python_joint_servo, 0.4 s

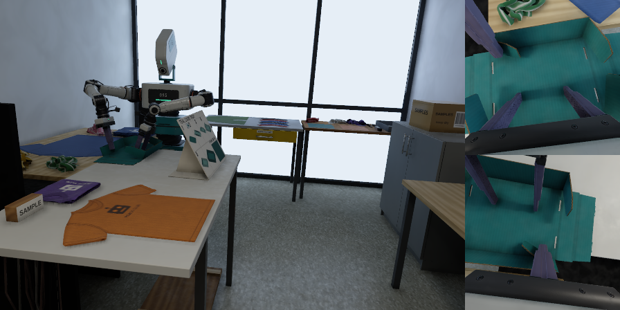R joints 102 33 -111 75 -66 69 -53, 566 -156 46, 4 24 -97, 100 0 4, 0. L joints 95 19 -103 89 -77 60 -24, 471 -35 18, 0 -35 -94, -100 0 0, 110. Torso joints 332. Base. Camera 2278 708 480, -96 -11 -24, -12 99 4
right.servo_j([1.782, 0.571, -1.929, 1.315, -1.157, 1.203, -0.930])
right.gripper.move(0.000)
left.servo_j([1.656, 0.329, -1.801, 1.554, -1.338, 1.041, -0.422])
left.gripper.move(0.110)
torso.move(0.332)
base.move(0.000, 0.000, 0.000)

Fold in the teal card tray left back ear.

right.servo_j([1.773, 0.427, -1.899, 1.043, -1.095, 1.296, -1.038])
left.servo_j([1.642, 0.324, -1.810, 1.548, -1.348, 1.029, -0.428])
